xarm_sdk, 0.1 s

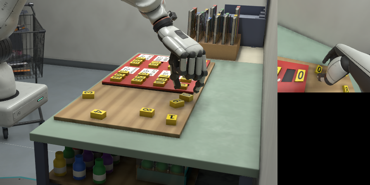R 783 -11 924, 4 -2 -100, 92 -39 4, 29, tips 21 32 177, 22 102 178, 9 62 105, -14 57 94, -30 56 85. Base. Camera 950 -1244 1319, -24 91 -33, 96 26 2
arm.set_servo_cartesian([782.9, -11.0, 923.6, 177.8, 0.0, 66.8])
arm.set_gripper_position(180)
arm.move_thumb(20.9, 31.5, 176.7)
arm.move_index(21.7, 101.5, 178.0)
arm.move_middle(8.7, 61.7, 105.3)
arm.move_ring(-14.1, 57.3, 93.9)
arm.move_little(-30.1, 55.6, 84.6)
base.move(0.0, 0.0, 0.0)

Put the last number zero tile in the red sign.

arm.set_servo_cartesian([783.2, -9.8, 913.6, 177.6, -0.2, 67.2])
arm.set_gripper_position(178)
arm.move_thumb(21.1, 31.9, 176.8)
arm.move_index(21.4, 100.7, 177.9)
arm.move_middle(8.8, 62.1, 104.9)
arm.move_ring(-14.2, 57.1, 93.4)
arm.move_little(-29.8, 55.7, 85.1)
base.move(-0.1, 0.0, 0.0)
